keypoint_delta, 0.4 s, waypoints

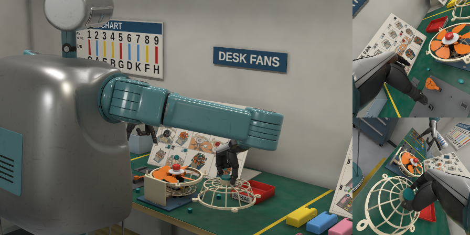R 160 549 1511, 0 100 0, -56 0 83, 22, tips 15 19 124, 15 68 126, 6 45 63. L -126 525 1810, 0 100 0, -93 0 -38, 71, tips 15 12 123, 15 -105 124, 6 -43 75. Base. Camera 1478, 0 23 97, 100 -1 0

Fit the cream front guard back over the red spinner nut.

R454441549491500512508500487t501519496i502482494m500500501 L500500500496500499504500502t500500500i501500500m500500500 B500500500
